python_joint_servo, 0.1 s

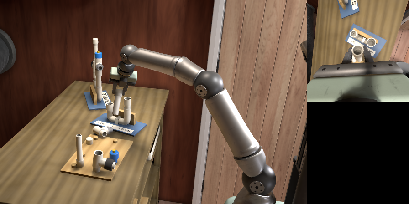R joints 14 30 -19 62 -2 64 48, 627 -325 198, 29 -37 -89, -94 -28 -19, 33. Torso joints 350. Base. Camera 296 1071 783, 11 -91 -40, -99 -14 4
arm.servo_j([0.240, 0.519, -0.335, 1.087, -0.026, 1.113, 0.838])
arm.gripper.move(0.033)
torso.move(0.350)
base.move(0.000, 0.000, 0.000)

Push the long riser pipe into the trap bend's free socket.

arm.servo_j([0.210, 0.547, -0.370, 1.042, -0.121, 1.046, 0.807])
arm.gripper.move(0.023)
